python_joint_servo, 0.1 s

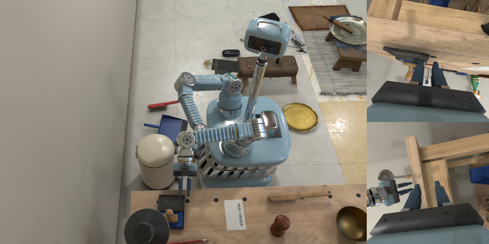R joints -25 70 62 95 -164 42 13, 368 437 803, 39 92 0, 0 0 -100, 36. L joints -37 -9 -45 90 -80 81 79, 372 611 913, 5 81 -59, -100 7 0, 22. Torso joints 248. Camera 385 1202 2208, -1 -59 -80, -100 3 -1
right.servo_j([-0.432, 1.229, 1.087, 1.663, -2.856, 0.732, 0.230])
right.gripper.move(0.036)
left.servo_j([-0.650, -0.165, -0.790, 1.575, -1.391, 1.408, 1.384])
left.gripper.move(0.022)
torso.move(0.248)

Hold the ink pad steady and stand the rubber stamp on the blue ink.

left.servo_j([-0.683, -0.190, -0.700, 1.594, -1.413, 1.529, 1.409])
